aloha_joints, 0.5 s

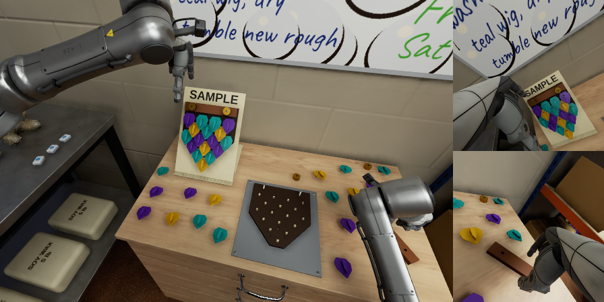R joints 7 20 -6 119 -16 -113 68, 490 -431 45, -1 0 -100, 37 -93 -1, 30, tips 13 19 134, 16 83 135, 7 47 80, -11 43 71. L joints 74 55 -48 119 61 -97 71, 654 161 362, 0 0 -100, -100 0 0, 73, tips 9 10 133, 16 -112 134, 7 -47 80, -11 -43 71. Torso joints 733. Base. Camera 137 8 636, 72 7 -69, 9 -100 0
[1.285, 0.953, -0.844, 2.074, 1.057, -1.694, 1.246, 0.71, 0.009, 0.010, 0.133, 0.016, -0.112, 0.134, 0.007, -0.047, 0.080, -0.011, -0.043, 0.071, 0.127, 0.352, -0.096, 2.070, -0.280, -1.975, 1.181, 0.29, 0.013, 0.019, 0.134, 0.016, 0.083, 0.135, 0.007, 0.047, 0.080, -0.011, 0.043, 0.071, 0.733, 0.000, 0.000, 0.000]

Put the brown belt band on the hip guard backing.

[1.285, 0.953, -0.845, 2.073, 1.057, -1.694, 1.246, 0.71, 0.009, 0.010, 0.133, 0.016, -0.113, 0.134, 0.007, -0.047, 0.079, -0.011, -0.043, 0.071, 0.114, 0.352, -0.096, 2.058, -0.277, -1.945, 1.183, 0.25, 0.014, 0.022, 0.134, 0.016, 0.081, 0.135, 0.007, 0.047, 0.080, -0.011, 0.043, 0.071, 0.733, 0.000, 0.000, 0.000]
